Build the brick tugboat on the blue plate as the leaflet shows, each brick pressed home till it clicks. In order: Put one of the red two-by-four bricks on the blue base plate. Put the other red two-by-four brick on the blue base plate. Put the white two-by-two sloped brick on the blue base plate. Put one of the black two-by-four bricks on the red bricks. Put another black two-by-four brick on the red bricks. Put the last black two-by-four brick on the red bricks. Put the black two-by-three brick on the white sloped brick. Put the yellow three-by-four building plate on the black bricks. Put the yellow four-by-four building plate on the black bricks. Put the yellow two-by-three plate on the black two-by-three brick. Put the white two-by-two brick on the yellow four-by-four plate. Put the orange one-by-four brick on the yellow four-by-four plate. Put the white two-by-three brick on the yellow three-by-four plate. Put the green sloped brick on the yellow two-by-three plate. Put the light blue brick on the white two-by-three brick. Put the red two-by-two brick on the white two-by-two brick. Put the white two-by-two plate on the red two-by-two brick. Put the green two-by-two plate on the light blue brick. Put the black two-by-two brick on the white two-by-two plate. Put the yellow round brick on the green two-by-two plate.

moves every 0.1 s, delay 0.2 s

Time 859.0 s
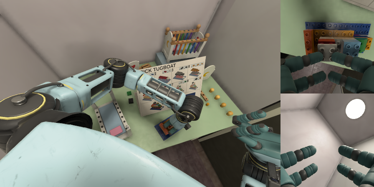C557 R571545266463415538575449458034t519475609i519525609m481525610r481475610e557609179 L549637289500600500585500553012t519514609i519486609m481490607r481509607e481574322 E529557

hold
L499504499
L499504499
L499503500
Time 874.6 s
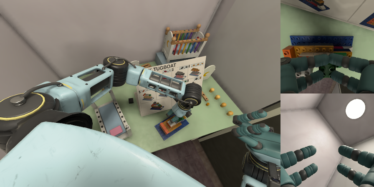C557 R571545266463415538575449458034t519475609i519525609m481525610r481475610e558609179 L555639303501600500586500551000t519508605i519495602m481486609r481514609e482573323 E529557

L497502499t500499499i500501499m500509494r500491494
L497502500t500492493i500511491m500515488r500484488
L497503501t500488490i500516485m500520482r500480482
L499503501t500492494i500512490
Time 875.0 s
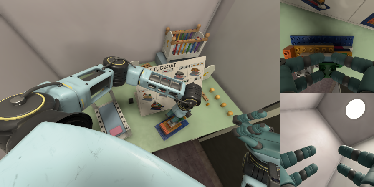C557 R571545266463415538575449458034t519475609i519525609m481525610r481475610e557610179 L555639303501600500586499551006t519512607i519490606m481487609r481515609e481573323 E529557

L500503501t500495496i500505497m500519483r500481483
L500505501t500499499i500501501m500515488r500484488
L500508501t500502500i500497503m500511492r500488492
L500511501t500505503i500493505m500507496r500493496
L500512501t500507504i500490506m500502499r500498499
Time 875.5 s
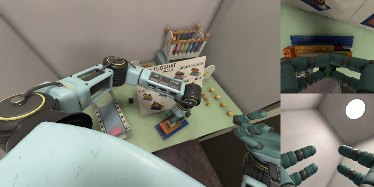C557 R571545266463415538575449458034t519475609i519525609m481525610r481475610e558610179 L555639303501600500586499551000t519507604i519497601m481487609r481515609e482573323 E529557

L500510501t500503502i500495503m500505497r500494497
Lt500495496i500505496m500512492r500488492
L500506500t500489491i500514488m500519486r500482486
L500502500t500490492i500514488m500520485r500481485
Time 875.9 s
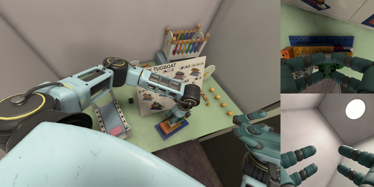C557 R571545266463415538575449458034t519475609i519525609m481525610r481475610e558610180 L555640303501600499586499551009t519514608i519489606m481486607r481514607e482574323 E529557

L500500500t500494495i500509494
Lt500498498i500502499m500516489r500484489
L500500500t500501500i500498502m500512493r500488493
Lt500504502i500494504m500508496r500492496
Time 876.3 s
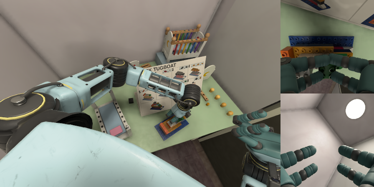C557 R571545266463415538575449458034t519475609i519525609m481525610r481475610e558610179 L555640303501600499586499551000t519507604i519497601m481486607r481514607e482574323 E529557

Lt500507503i500490506m500503499r500497499
Lt500505503m500503499r500498499
Lt500498499i500501499m500510494r500491494
Lt500491493i500512490m500517487r500484487
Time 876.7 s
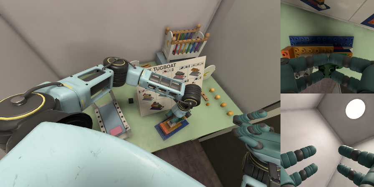C557 R571545266463415538575449458034t519475609i519525609m481525610r481475610e558610179 L555640303501600500586500551003t519511606i519492604m481486608r481514608e482573323 E529557

Lt500489491i500515487m500519484r500481484
L499501500t500496497i500507494m500515489r500486489
Lt500506502i500493504m500505496r500495496
Lt500512504i500485508m500497500r500503500
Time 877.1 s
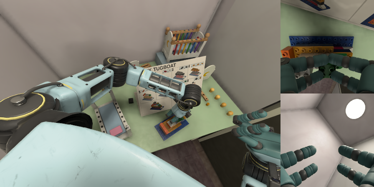C557 R571545266463415538575449458034t519475609i519525609m481525610r481475610e558610179 L555640303501600500586500551000t519507604i519496601m481486608r481514608e482573323 E529557

Lt500511505m500496501r500504501
Li500490505m500495501r500505501
Lt500502501m500497501
Lm500497501
